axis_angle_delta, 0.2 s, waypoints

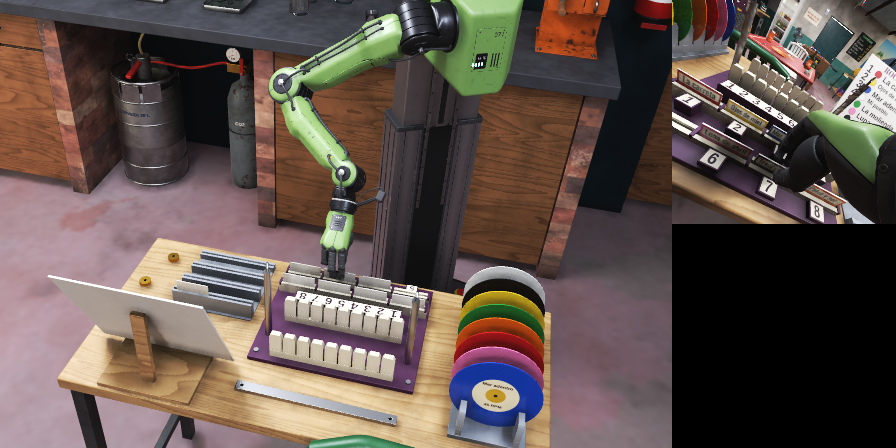R 340 -414 834, 10 -2 -99, 83 -55 9, 12, tips 15 33 124, 24 60 125, 6 61 126, -10 40 66. Base. Camera 1568 -836 1956, -76 25 -60, 28 96 4

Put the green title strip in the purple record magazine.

position: 0.8 -1.5 2.2; rotation: -0.35 -0.70 0.62 1.2; gripper: 1.3; thumb: 0.0 0.0 0.0; index: 0.0 0.0 0.0; middle: 0.0 0.0 0.0; ring: 0.0 0.0 0.0
base: 0.0 0.0 0.0
